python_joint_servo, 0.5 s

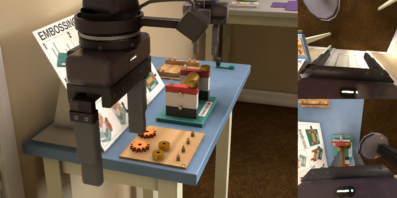R joints 114 47 -121 99 -75 14 43, 499 -263 157, 0 0 -100, -99 -11 0, 36. L joints -19 125 12 105 -71 29 120, 433 419 243, 0 0 -100, 0 100 0, 110. Torso joints 728. Base. Camera 239 812 484, 34 -86 -39, -93 -35 -2
right.servo_j([1.987, 0.827, -2.104, 1.720, -1.309, 0.241, 0.742])
right.gripper.move(0.036)
left.servo_j([-0.325, 2.186, 0.217, 1.835, -1.238, 0.512, 2.092])
left.gripper.move(0.110)
torso.move(0.728)
base.move(0.000, 0.000, 0.000)

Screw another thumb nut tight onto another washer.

right.servo_j([2.002, 0.598, -2.141, 1.708, -1.209, 0.306, 0.184])
